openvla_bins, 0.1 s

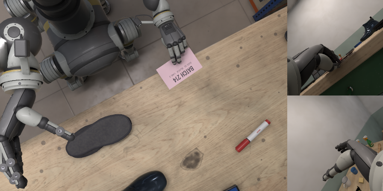R -152 97 489, 69 72 -4, -71 68 -20, 81, tips 13 -10 103, 18 89 104, 3 90 105, -11 90 102, -24 88 86. L 101 -112 999, 33 79 52, -21 -47 85, 0, tips 13 -34 104, 20 -45 105, 6 -46 106, -8 -33 52, -17 -33 47. Camera 998, 0 -6 -100

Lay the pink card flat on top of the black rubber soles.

128 128 128 128 128 128 255 128 128 128 128 128 128 128 128 128 128 128 128 128 128 128 128 128 128 128 128 128 0 128 128 128 128 128 128 128 129 128 128 128 127 128 128 127
